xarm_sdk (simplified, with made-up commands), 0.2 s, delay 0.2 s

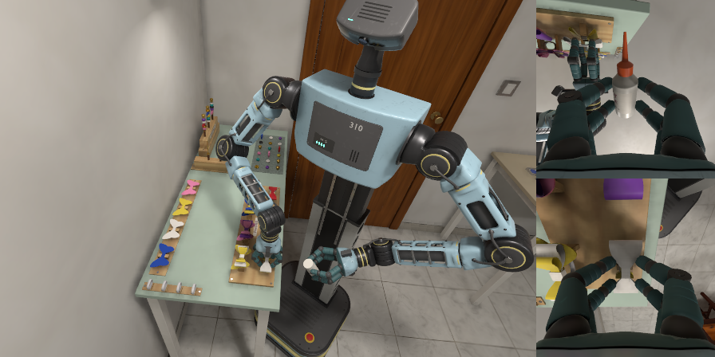R 275 -89 61, 0 0 -100, -55 83 0, 24, tips 18 -20 130, 19 21 131, -19 21 131, -19 -21 131. L 255 78 155, 66 -68 -31, 71 70 0, 27, tips 19 21 131, 19 -22 131, -19 -22 131, -19 21 131. Base. Camera 789 241 963, -63 -43 -65, -61 79 7
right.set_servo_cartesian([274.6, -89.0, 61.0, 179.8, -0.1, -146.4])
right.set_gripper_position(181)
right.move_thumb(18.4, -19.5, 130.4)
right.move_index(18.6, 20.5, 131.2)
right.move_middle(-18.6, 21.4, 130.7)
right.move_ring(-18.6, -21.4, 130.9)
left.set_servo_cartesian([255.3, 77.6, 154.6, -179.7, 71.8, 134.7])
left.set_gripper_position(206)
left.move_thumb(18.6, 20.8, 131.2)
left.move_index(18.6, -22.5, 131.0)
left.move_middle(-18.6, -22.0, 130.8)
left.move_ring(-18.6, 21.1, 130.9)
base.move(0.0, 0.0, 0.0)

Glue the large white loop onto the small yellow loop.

right.set_servo_cartesian([274.8, -90.5, 58.8, 179.9, -0.2, -146.4])
right.set_gripper_position(70)
right.move_thumb(18.4, -17.6, 129.8)
right.move_index(18.6, 16.7, 130.4)
right.move_middle(-18.6, 17.8, 129.8)
right.move_ring(-18.6, -17.8, 130.0)
left.set_servo_cartesian([255.7, 77.2, 154.8, -179.7, 71.8, 134.7])
left.set_gripper_position(95)
left.move_thumb(18.6, 16.6, 130.2)
left.move_index(20.6, -15.6, 129.0)
left.move_middle(-17.6, -14.9, 129.1)
left.move_ring(-18.6, 14.2, 129.0)
